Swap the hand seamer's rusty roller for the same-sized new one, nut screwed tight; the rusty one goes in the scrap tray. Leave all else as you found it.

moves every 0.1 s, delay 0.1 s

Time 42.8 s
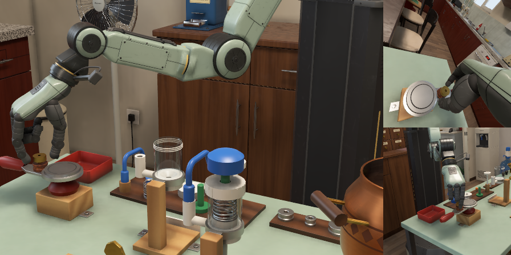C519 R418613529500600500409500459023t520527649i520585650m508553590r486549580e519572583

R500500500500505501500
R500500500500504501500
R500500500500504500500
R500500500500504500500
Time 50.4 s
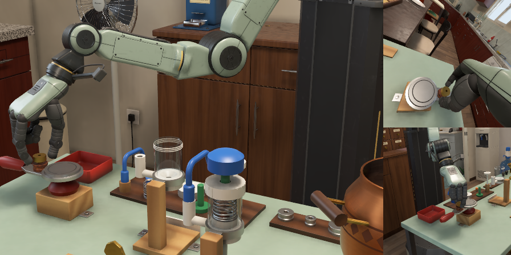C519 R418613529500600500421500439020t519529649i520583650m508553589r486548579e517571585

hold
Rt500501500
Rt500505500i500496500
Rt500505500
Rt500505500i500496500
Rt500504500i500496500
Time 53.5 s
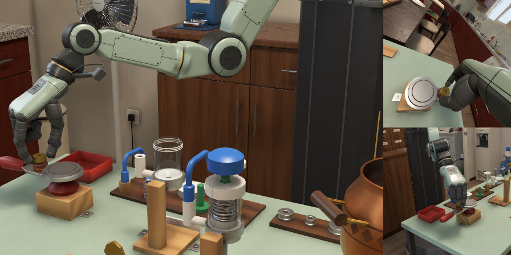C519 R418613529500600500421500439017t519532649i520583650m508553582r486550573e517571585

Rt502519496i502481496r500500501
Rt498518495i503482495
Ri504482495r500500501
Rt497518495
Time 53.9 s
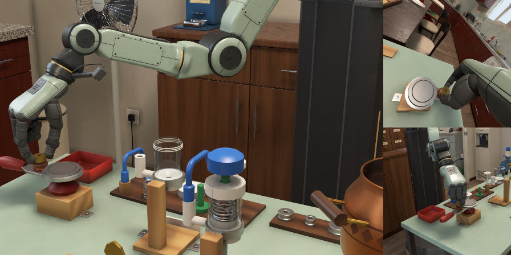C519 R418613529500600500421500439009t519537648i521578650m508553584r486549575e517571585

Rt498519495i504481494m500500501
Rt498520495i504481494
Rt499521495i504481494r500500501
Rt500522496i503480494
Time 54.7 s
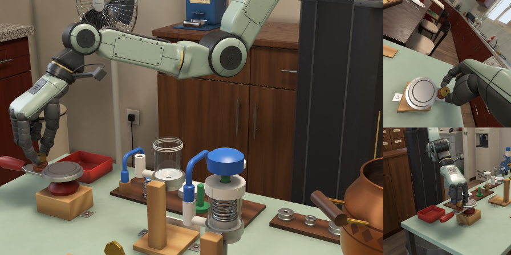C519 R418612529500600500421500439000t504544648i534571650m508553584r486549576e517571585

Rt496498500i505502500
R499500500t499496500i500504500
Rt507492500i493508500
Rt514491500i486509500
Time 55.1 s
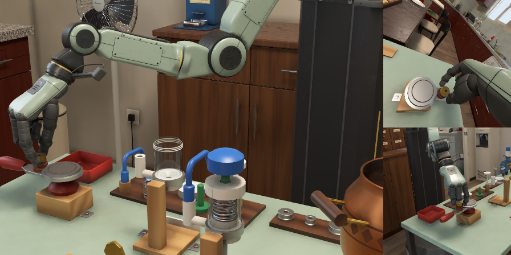C519 R418613529500600500421500439002t500542648i538573650m508553584r486549576e517571585

Rt516493500i485507500
Rt511499499i490500499
Rt506509498i497490498
Rt503517497i501483497
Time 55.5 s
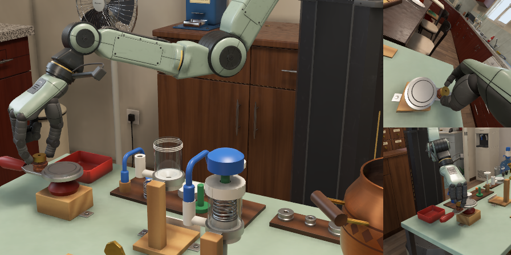C519 R418612529500600500421500439015t518534648i522582650m508553584r486549576e517571585

Rt502519496i502482496
Rt499518495i503482495
Rt498518495
Rt498519495i505481494
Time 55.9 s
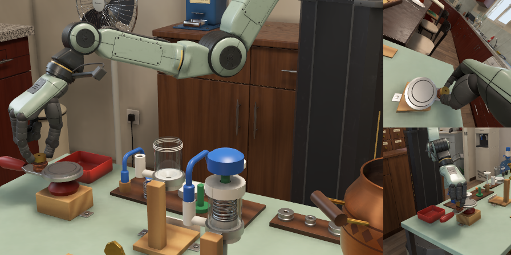C519 R418612529500600500421500439009t518537649i521578650m508553584r486549576e517571585

Rt498520495
Rt498521495i504481494
Rt500521496i503480494
Rt502522496i502480494
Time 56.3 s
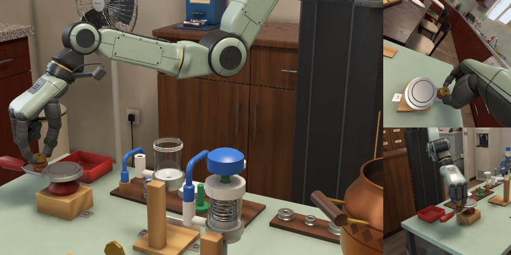C519 R418612529500600500421500439007t511539648i527577650m508553584r486549576e517571585

Rt505521497i500481495
Ri497482495
Rt498500500i504500500
Rt496497500i505503500
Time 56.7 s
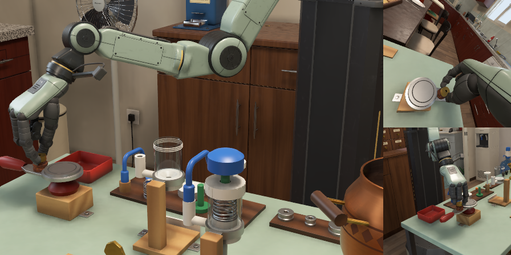C519 R418612529500600500421500439000t503545648i535570650m508553584r486549576e517571585

Rt498496501i503504500
Rt504493500i496507500
Rt512491500i489509500
Rt516492500i485508500
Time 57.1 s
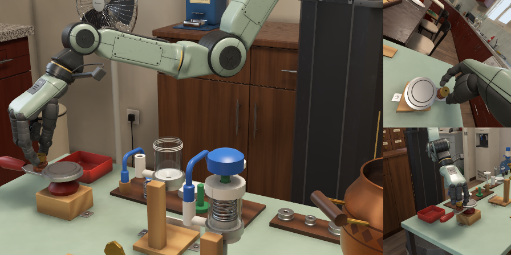C519 R418613529500600500421500439004t502541649i537575650m508553584r486549576e517571585

Rt513496500i488503500
Rt508505499i494494499
Rt504514497i499485497
Rt503519495i502482496
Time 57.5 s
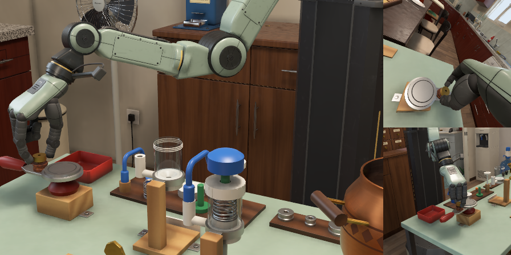C519 R418612529500600500421500439013t518535649i521580650m508553584r486549576e517571585

Rt498518495i502482495
Rt498518495i503482495
Rt498519495i504482495
Rt499520495i505481494
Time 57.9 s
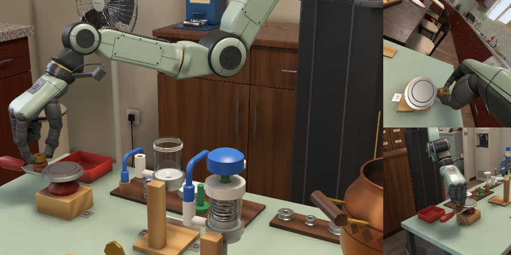C519 R418613529500600500421500439009t516537648i521578650m508553584r486549576e517571585

Rt500521495i505481494
Rt501521495i504481494
Rt502521496i502481494
Rt504521497i500481495
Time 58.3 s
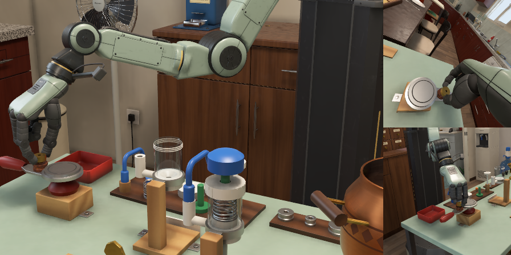C519 R418613529500600500421500439005t509540648i529575650m508553584r486549576e517571585

Rt506520497i498482495
Rt497502500i503499500
Rt496499500i504502500
Rt496498500i504503500
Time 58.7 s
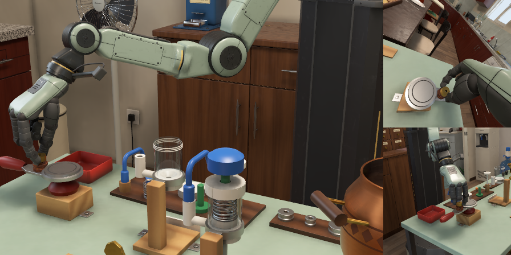C519 R418612529500600500421500439000t503544648i535571650m508553584r486549576e517571585

Rt501495500i499505500
Rt509491500i492508500
Rt515491500i486508500
Rt515493500i486506500
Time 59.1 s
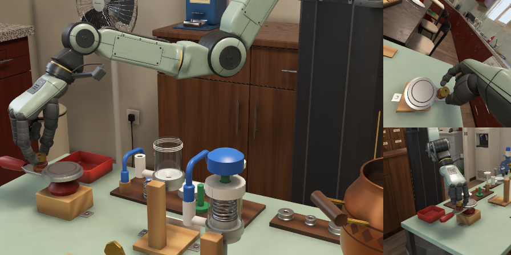C519 R418612529500600500421500439007t504539649i535577650m508553584r486549576e517571585

Rt510501499i492498499
Rt505511498i497489498
Rt503518496i501482496
Rt498518495i502481495
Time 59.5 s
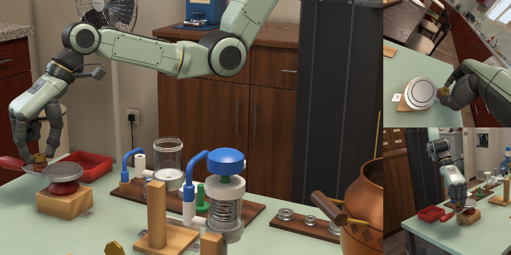C519 R418613529500600500421500439011t519535648i521579650m508553584r486549576e517571585

Rt498518495i503482495
Rt498518495i504482495
Rt499519496i505482495
Rt500520496i505482495
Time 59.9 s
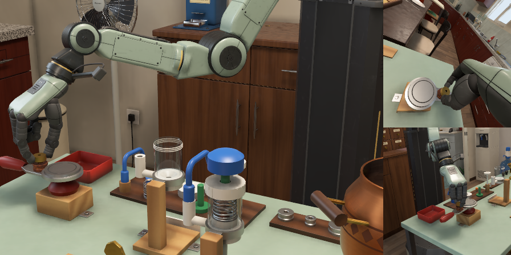C519 R418612529500600500421500439009t515537648i522577650m508553584r486549576e517571585

Rt500521496i504481495
Rt502521496i503481495
Rt503521496i501481494
Rt505521497i499481494
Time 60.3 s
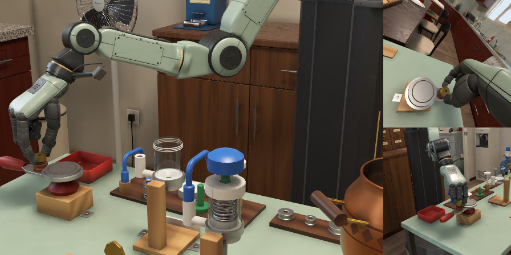C519 R418612529500600500421500439003t507541648i531574650m508553584r486549576e517571585

Rt498503500i503498500
Rt496500500i503501500
Rt496498500i504503500
Rt499496500i501504500
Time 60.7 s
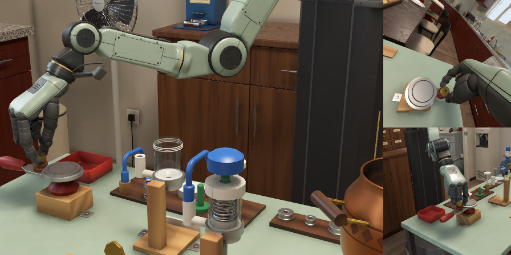C519 R418612529500600500421500439000t502544649i536571650m508553584r486549576e517571585

Rt506493500i495507500
Rt513491500i488508500
Rt516492500i485507500
Rt512497499i489502499
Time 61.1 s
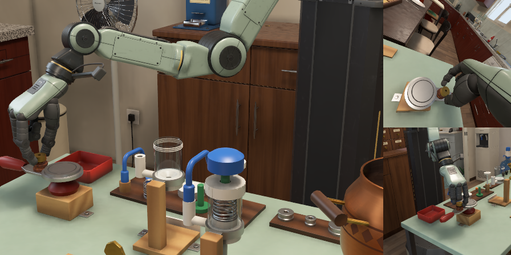C519 R418612529500600500421500439009t507537649i532579650m508553584r486549576e517571585

Rt507507498i495493498
Rt503516497i500484497
Rt503519496i502482496
Rt498518496i503482496
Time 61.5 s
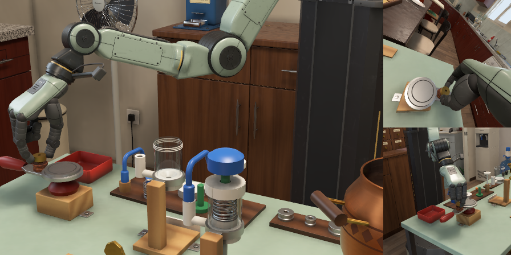C519 R418613529500600500421500439010t519536648i521578649m508553584r486549576e517571585

hold
Rt497519495i504482495
Rt499520495i504482494
Rt500521495i505481494
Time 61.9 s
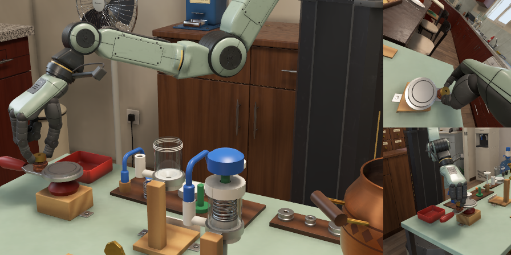C519 R418612529500600500421499439008t514537649i523577650m508553584r486549576e517571585

Rt501521495
Rt503521496i502481494
Rt504521497i499481495
Ri498482495
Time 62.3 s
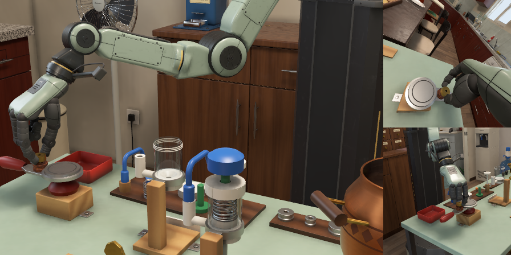C519 R418612529500600500421500439002t507542648i532573650m508553584r486549576e517571585

Rt497501500i503499500
Rt496498500i505502500
Rt497497500i503504500
Rt502494500i498506500
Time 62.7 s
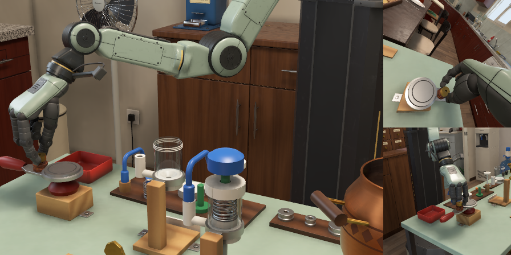C519 R418612529500600500421500439000t502543648i537571650m508553584r486549576e517571585

Rt510491500i491508500
Rt516491500i486508500
Rt515495500i487504500
Rt509503499i493497499
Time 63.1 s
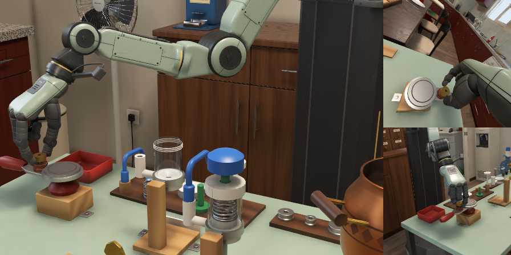C519 R418612529500600500421500439013t511535649i529580650m508553584r486549576e517571585

Rt504513497i498487497
Rt502519496i501482496
Rt498518496i502482496
Ri503482495
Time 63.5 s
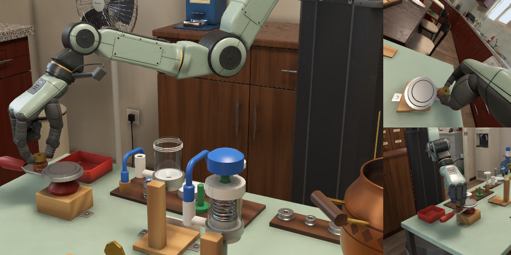C519 R418613529500600500421500439010t519537648i521578650m508553584r486549576e517571585

Rt498518495i504482495
Rt499519495i505482494
Rt499520495i505481494
Rt500521495i504481494
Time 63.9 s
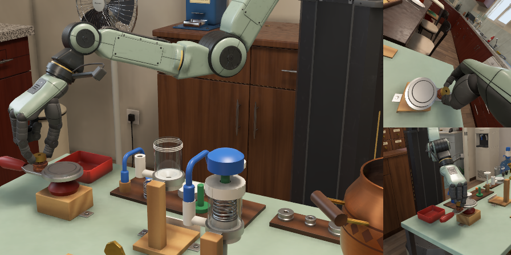C519 R418612529500600500421500439008t514538648i524577650m508553584r486549576e517571585

Rt502521496i502481494
Rt504521497i500481495
hold
Rt497502500i502498500
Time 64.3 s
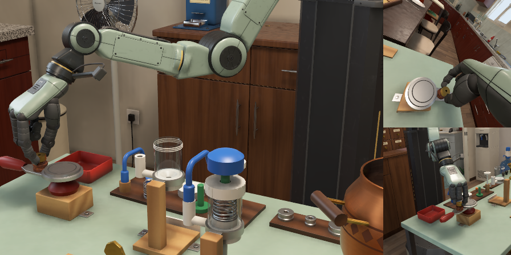C519 R418612529500600500421500439001t506542648i533572650m508553584r486549576e517571585

Rt496499500i504501500
Rt495498500i504502500
Rt500496500i501505500
Rt507493500i493508500
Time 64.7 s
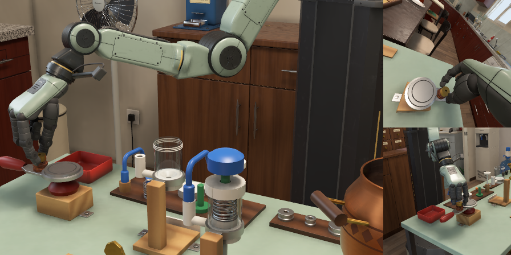C519 R418613529500600500421500439001t501542649i538572650m508553584r486549576e517571585

Rt514491500i486509500
Rt516493500i485506500
Rt511499499i490500499
Rt506509498i497491498
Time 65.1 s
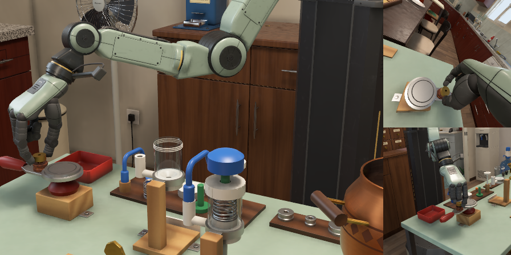C519 R418612529500600500421500439014t514534649i525582650m508553584r486549576e517571585

Rt503517496i501483496
Rt502519496i502482496
Rt498518495i503482495
Ri504482495
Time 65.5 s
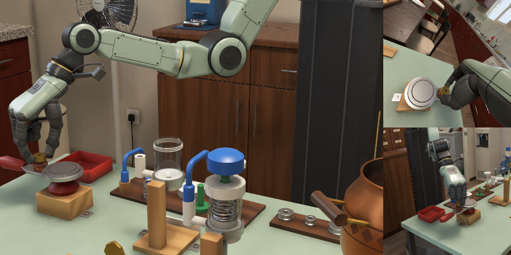C519 R418612529500600500421500439010t519537648i521578650m508553584r486549576e517571585

Rt498519495
Rt499520495i504481494
Rt500521496i504481495
Rt501521496i504481494
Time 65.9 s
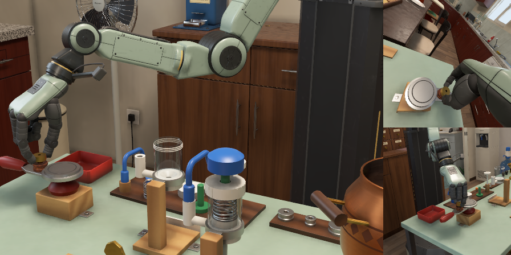C519 R418612529500600500421500439008t512538648i525576650m508553584r486549576e517571585

Rt503521496i502481494
Rt505521496i500481494
Rt506520497
Rt497500500i503500500
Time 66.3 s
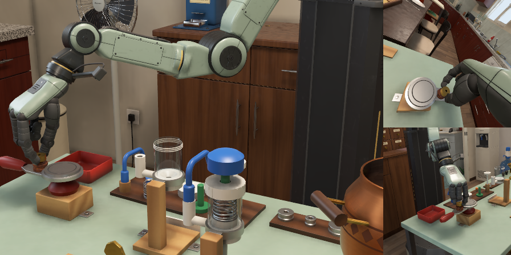C519 R418612529500600500421500439000t505544648i534571650m508553584r486549576e517571585

Rt496497500i504503500
Rt498496500i502505500
Rt504493500i497507500
Rt511491500i489509500
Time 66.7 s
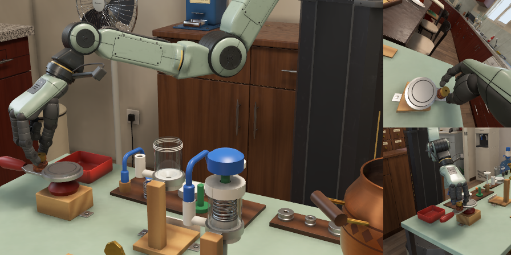C519 R418612529500600500421500439001t501542648i538573650m508553584r486549576e517571585

Rt516491500i485507500
Rt513496500i488503500
Rt508505499i494494499
Rt504514497i499486497
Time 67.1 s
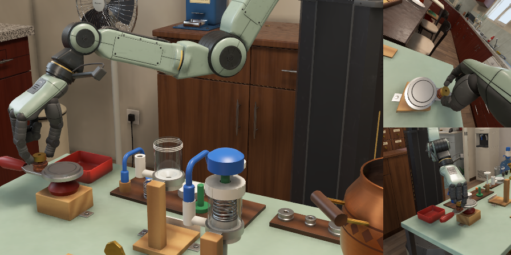C519 R418612529500600500421500439015t517533648i523582650m508553584r486549576e517571585

Rt502519496i501482496
Rt498518496i502482496
Ri504482496
Rt498518495i505482495
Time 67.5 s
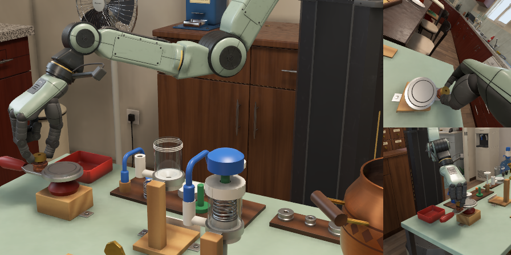C519 R418612529500600500421499439009t517537649i521577650m508553584r486549576e517571585

Rt499519495i505482494
Rt500520495i504482494
Rt501521496i503481494
Rt502522496
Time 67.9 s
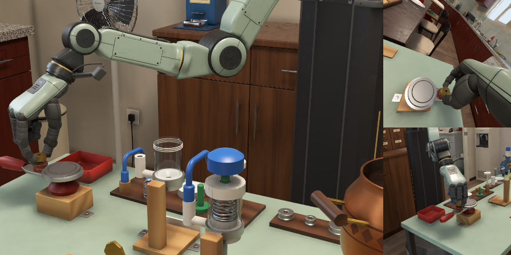C519 R418612529500600500421499439006t511539648i528575650m508553584r486549576e517571585

Ri499481495
Rt506520497
Rt497502500i504498500
Rt495499500i505501499
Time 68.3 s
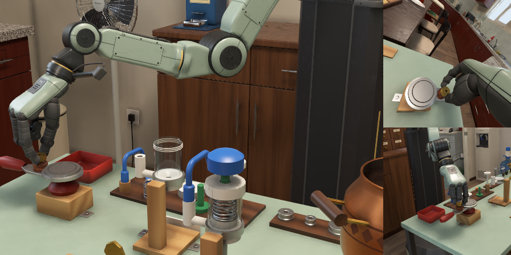C519 R418612529500600500421499439000t505543648i534571650m508553584r486549576e517571585

Ri504502500
Rt501495500i499505500
Rt509492500i492508500
Rt515491500i486509500
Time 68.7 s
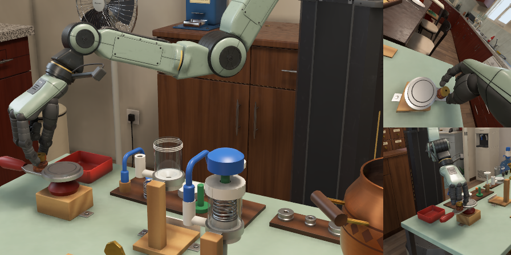C519 R418613529500600500421500439003t501541649i538574650m508553584r486549576e517571585

Rt515493500i486506500
Rt509501499i491498499
Rt505511498i498489498
Rt503518496i501482496
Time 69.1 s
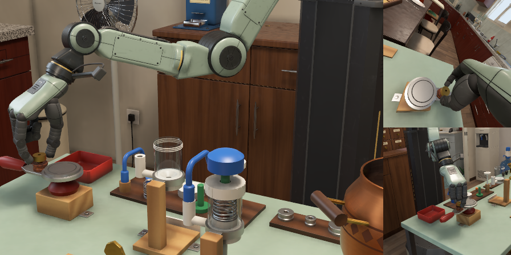C519 R418612529500600500421500439014t518534648i521581650m508553584r486549576e517571585

Rt499518496i503482496
Rt498518495i503482495
Rt498518495i504482495
Rt499519495i504482494
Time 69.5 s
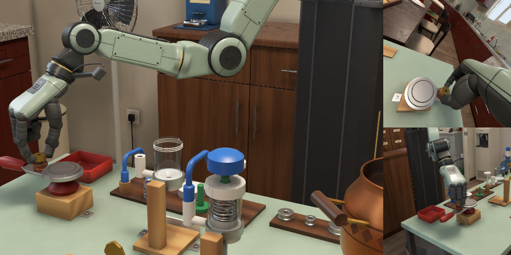C519 R418612529500600500421500439009t515537648i522577650m508553584r486549576e517571585

Rt500520495i504482494
Rt501521496i504481495
Rt502521496
Rt504521497i501481495
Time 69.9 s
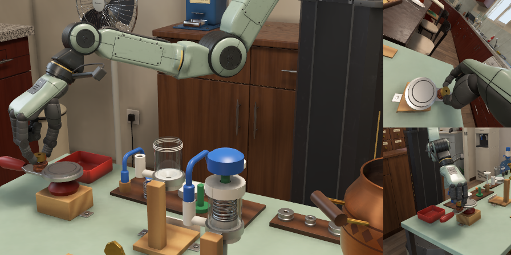C519 R418612529500600500421500439005t509540648i529575650m508553584r486549576e517571585

Rt505521497i498481494
Rt497503500i503498500
Rt497500500i504501500
Rt496498500i505502500
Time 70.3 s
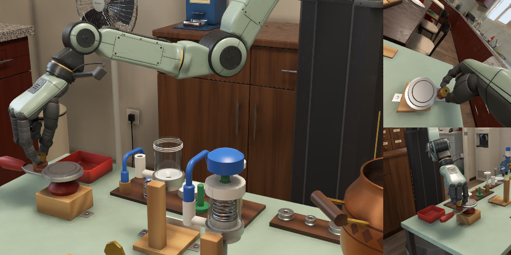C519 R418612529500600500421499439000t503544649i535571650m508553584r486549576e517571585

Rt499497500i501504500
Rt505493500i495507500
Rt513491500i488508500
Rt516492500i485507500
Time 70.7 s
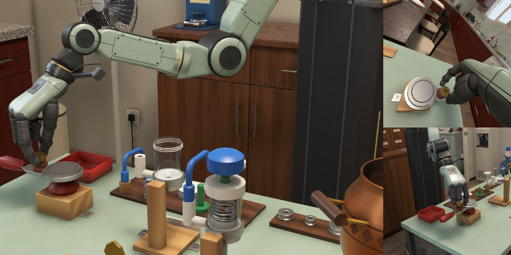C519 R418613529500600500421500439005t502540649i536576650m508553584r486549576e517571585

Rt512497499i489502499
Rt507507498i495493498
Rt503516497i500484497
Rt503519496i502482496
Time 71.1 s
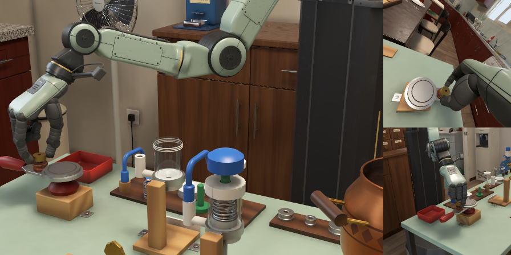C519 R418613529500600500421500439012t519535648i521580650m508553584r486549576e517571585

Rt498518495i502482495
Ri504482495
Rt498519495
Rt499520495i505481494
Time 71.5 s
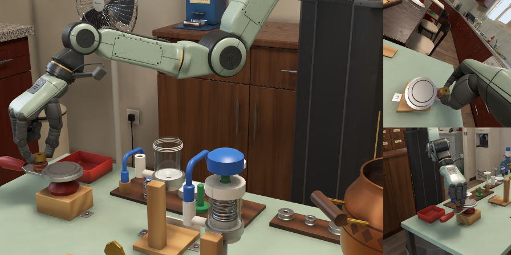C519 R418612529500600500421500439009t516537648i521578650m508553584r486549576e517571585

Rt500520495i504481494
Rt501521496i503481494
Rt503521497i502481495
Rt504521497i500481495
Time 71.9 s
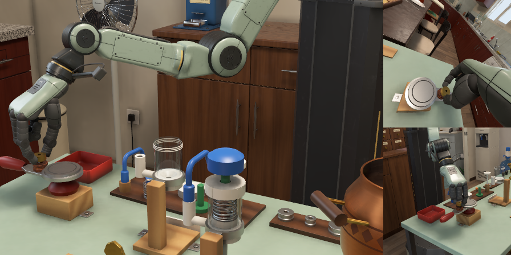C519 R418612529500600500421500439004t508540648i530574650m508553584r486549576e517571585

Rt506520497
Rt497501500i503500500
Rt496498500i505502500
Rt497497500i503504500
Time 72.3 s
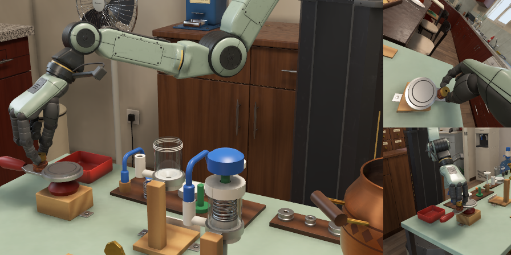C519 R418612529500600500421499439000t503544649i535570650m508553584r486549576e517571585

Rt503494500i498506500
Rt510491500i490508500
Rt515491500i485508500
Rt514495500i487504500
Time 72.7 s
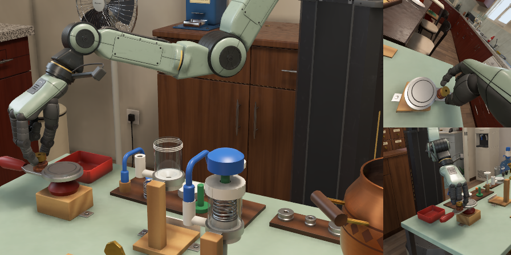C519 R418612529500600500421500439010t508537649i531579650m508553584r486549576e517571585

Rt509503499i493497499
Rt504513497i498487497
Rt502518496i501482496
Rt498518495i502482495
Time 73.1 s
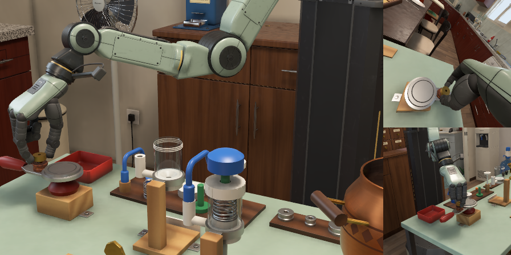C519 R418613529500600500421500439011t519536648i521579650m508553584r486549576e517571585

Ri504482495
Rt498518495
Rt499519495i505482494
Rt500520495i505482494
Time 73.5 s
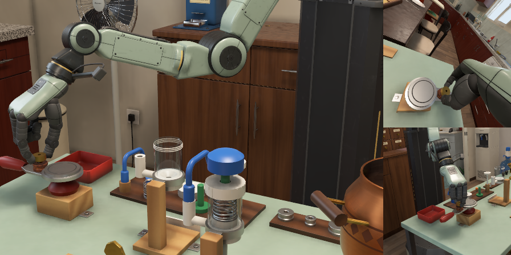C519 R418613529500600500421500439009t515537648i523577650m508553584r486549576e517571585

Rt501521496i504481495
Rt502521497i502481495
Rt504521497i500481495
Rt505521497i498481494
